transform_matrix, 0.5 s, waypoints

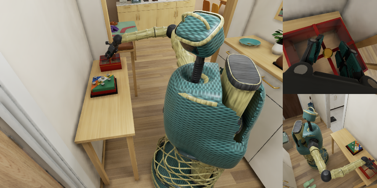R 866 -550 113, 62 -11 -77, -18 -98 0, 44. Base. Camera 104 673 775, 26 -72 -65, -95 -30 -5
matrix: 0.761 -0.178 0.624 0.866 -0.139 -0.984 -0.111 -0.550 0.634 -0.003 -0.774 0.113; gripper: 0.044
base: 0.000 0.000 0.000

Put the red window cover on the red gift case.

matrix: 0.760 -0.177 0.625 0.865 -0.139 -0.984 -0.110 -0.548 0.635 -0.003 -0.773 0.127; gripper: 0.016
